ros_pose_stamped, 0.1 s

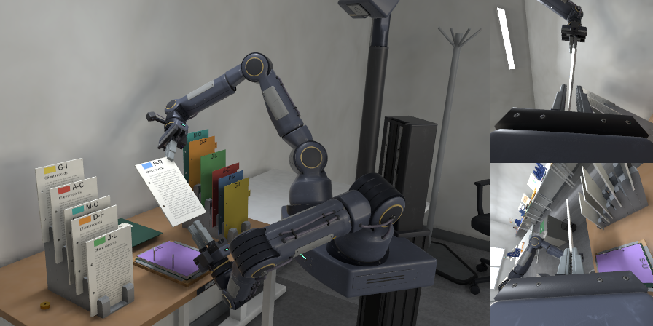R 501 -267 350, 25 83 -50, 44 -56 -70, 3. L 453 -96 187, 44 -56 71, 44 -55 -71, 18. Base. Camera 718 1175 746, -29 -92 -27, -95 29 4
right_pose: {position: {x: 0.5006, y: -0.2673, z: 0.3500}, orientation: {x: -0.854, y: -0.142, z: -0.220, w: 0.449}}
right_gripper: {position: 0.0032}
left_pose: {position: {x: 0.4534, y: -0.0963, z: 0.1871}, orientation: {x: -0.124, y: 0.363, z: -0.872, w: 0.304}}
left_gripper: {position: 0.0180}
base: {forward: 0.0000, left: 0.0000, turn_left: 0.000}

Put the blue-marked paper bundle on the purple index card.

right_pose: {position: {x: 0.5006, y: -0.2675, z: 0.3503}, orientation: {x: -0.853, y: -0.142, z: -0.221, w: 0.450}}
right_gripper: {position: 0.0000}
left_pose: {position: {x: 0.4619, y: -0.1073, z: 0.2002}, orientation: {x: -0.124, y: 0.363, z: -0.872, w: 0.304}}
